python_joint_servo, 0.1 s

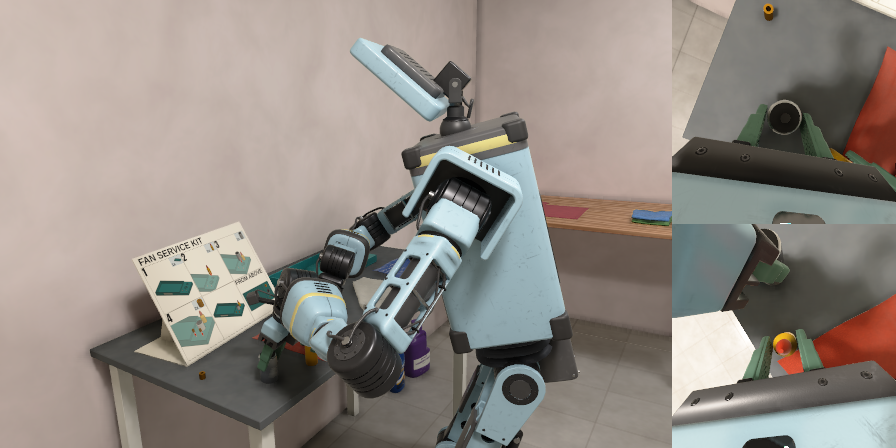R joints 71 2 -88 96 40 -76 43, 376 145 52, 27 32 -91, 78 -63 1, 34. L joints 43 47 -48 120 35 -82 45, 445 233 51, 41 -6 -91, -16 -99 0, 46. Torso joints 490. Base. Camera -31 1260 635, 28 -93 -24, -96 -27 -4
right.servo_j([1.244, 0.027, -1.527, 1.679, 0.702, -1.331, 0.745])
right.gripper.move(0.034)
left.servo_j([0.748, 0.824, -0.838, 2.090, 0.615, -1.425, 0.790])
left.gripper.move(0.046)
torso.move(0.490)
base.move(0.000, 0.000, 0.000)

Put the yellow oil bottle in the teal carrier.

right.gripper.move(0.026)
left.gripper.move(0.038)
